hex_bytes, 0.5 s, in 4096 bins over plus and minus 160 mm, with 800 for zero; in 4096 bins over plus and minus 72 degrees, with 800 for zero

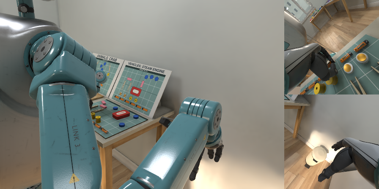R 188 357 423, 0 100 0, 71 0 70, 96, tips 15 -12 123, 21 106 124, 4 106 125. L -300 467 935, 0 100 0, 70 0 71, 2, tips 18 -34 106, 19 -58 107, 7 -45 62. Base. Camera 1242, 2 34 94, 100 -4 0

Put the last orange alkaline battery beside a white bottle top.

800800800800800800000800800800800800800800800800802803973800800800FFF7F17F9804800800800800800800800800800
